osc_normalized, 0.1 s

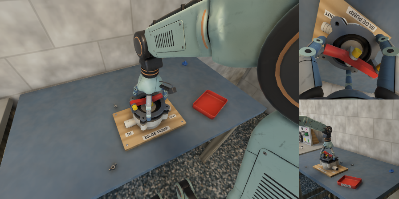R 394 25 128, 0 0 -100, -3 100 0, 133, tips 0 -70 148, 67 37 147, -68 37 147. Base. Camera 55 178 546, 62 -28 -73, -41 -91 0

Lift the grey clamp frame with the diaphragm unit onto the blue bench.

[-0.006, 0.015, 0.074, 0.000, 0.000, 0.000, -0.67, 0.000, 0.000, 0.000, 0.000, 0.000, 0.000, 0.000, 0.000, 0.000, 0.000, 0.000, 0.000]
